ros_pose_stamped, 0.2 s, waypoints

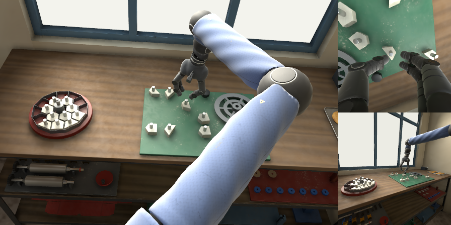R 920 -374 99, 2 12 -99, 32 94 12, 27, tips 0 -26 176, 15 24 178, -15 24 178. Base. Camera -4 -320 986, 67 1 -74, 9 -99 7
pose: {position: {x: 0.9197, y: -0.3740, z: 0.0993}, orientation: {x: 0.165, y: 0.984, z: 0.063, w: 0.001}}
gripper: {position: 0.0274}
thumb: {thumb_x: 0.0000, thumb_y: -0.0259, thumb_z: 0.1764}
index: {index_x: 0.0152, index_y: 0.0241, index_z: 0.1778}
middle: {middle_x: -0.0152, middle_y: 0.0239, middle_z: 0.1776}
base: {forward: 0.0000, left: 0.0000, turn_left: 0.000}

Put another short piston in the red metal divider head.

pose: {position: {x: 0.9230, y: -0.3820, z: 0.0903}, orientation: {x: 0.178, y: 0.982, z: 0.060, w: 0.003}}
gripper: {position: 0.0273}
thumb: {thumb_x: 0.0000, thumb_y: -0.0252, thumb_z: 0.1763}
index: {index_x: 0.0152, index_y: 0.0242, index_z: 0.1777}
middle: {middle_x: -0.0152, middle_y: 0.0243, middle_z: 0.1777}
